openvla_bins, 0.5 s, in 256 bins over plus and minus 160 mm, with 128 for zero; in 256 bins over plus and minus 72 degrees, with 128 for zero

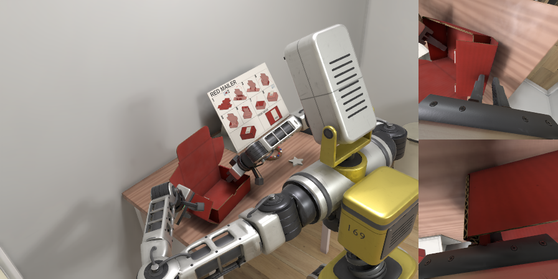R 85 152 1282, -37 52 77, -61 49 -62, 8. L -68 241 1083, 28 42 86, -45 85 -26, 18. Base. Camera 843, -12 -84 -53

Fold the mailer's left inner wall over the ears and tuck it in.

128 128 128 128 128 128 0 144 105 150 139 109 135 126 128 128 128
